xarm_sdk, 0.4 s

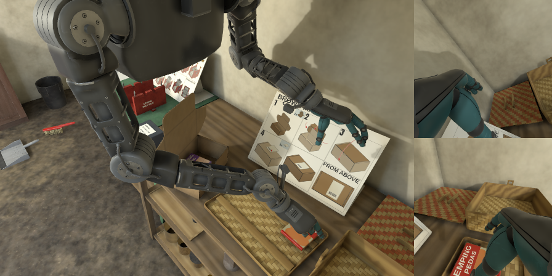R 457 104 80, 9 49 -87, 99 -16 1, 68, tips 15 -10 124, 15 103 125, 7 43 74, -10 40 66. L 432 252 302, 36 11 -93, -90 -24 -37, 96, tips 15 12 123, 21 -106 124, 4 -106 125, -13 -107 122. Base. Camera 562 -467 832, -52 57 -64, 74 67 0
right.set_servo_cartesian([456.7, 104.4, 79.6, 179.6, -29.9, 80.9])
right.set_gripper_position(598)
right.move_thumb(14.7, -9.6, 123.7)
right.move_index(15.1, 102.8, 124.7)
right.move_middle(6.6, 43.2, 74.2)
right.move_ring(-10.2, 40.3, 66.0)
left.set_servo_cartesian([432.1, 251.9, 302.0, -158.1, 0.5, -74.9])
left.set_gripper_position(850)
left.move_thumb(15.1, 12.0, 123.1)
left.move_index(21.1, -105.7, 124.2)
left.move_middle(4.0, -106.2, 125.3)
left.move_ring(-12.5, -106.9, 121.6)
base.move(0.0, 0.0, 0.0)

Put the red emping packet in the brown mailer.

right.set_servo_cartesian([454.6, 105.7, 71.9, 179.5, -29.8, 81.0])
right.move_thumb(14.6, -9.5, 123.7)
right.move_index(15.3, 102.6, 124.5)
right.move_middle(6.6, 43.2, 74.3)
right.move_ring(-10.2, 40.3, 66.1)
left.set_servo_cartesian([432.0, 251.7, 301.6, -158.1, 0.5, -74.9])
left.move_thumb(15.0, 11.9, 123.1)
left.move_index(21.1, -105.6, 124.2)
left.move_ring(-12.6, -106.9, 121.5)
base.move(0.1, 0.0, 0.0)
